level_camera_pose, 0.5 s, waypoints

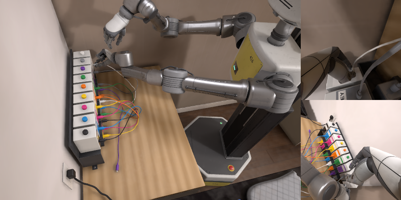R -146 581 773, -18 97 18, -73 -1 -68, 12, tips 15 31 134, 16 71 136, 7 47 80, -11 43 71. L -285 807 882, -83 54 -15, 22 7 -97, 0, tips 17 -39 133, 17 -62 135, 7 -48 67, -11 -47 60. Base. Camera 966, 4 79 61, 100 -4 0
R464645443482597518427499432012t500500500i500500500m500500500r500500500 L429702470417554485522507403000t500500500i500500500m500500500r500500500 B500500500

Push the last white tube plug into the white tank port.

R463646443482597518427499432012 L427702469417554484523507403001t504468485i508534481r500501499
